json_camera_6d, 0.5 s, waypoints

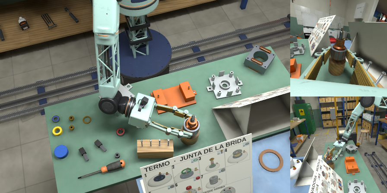R 178 121 1313, 95 30 -2, -27 82 -51, 68. Base. Camera 1286, -3 -53 -85
{"arm": {"position": [0.178, 0.121, 1.313], "rotation": [0.134, -0.488, -0.862, -0.269, 0.819, -0.506], "gripper": 0.068}, "base": [0.000, 0.000, 0.000]}

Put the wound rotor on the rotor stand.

{"arm": {"position": [0.178, 0.121, 1.313], "rotation": [0.147, -0.489, -0.860, -0.262, 0.819, -0.510], "gripper": 0.083}, "base": [0.000, 0.001, 0.000]}
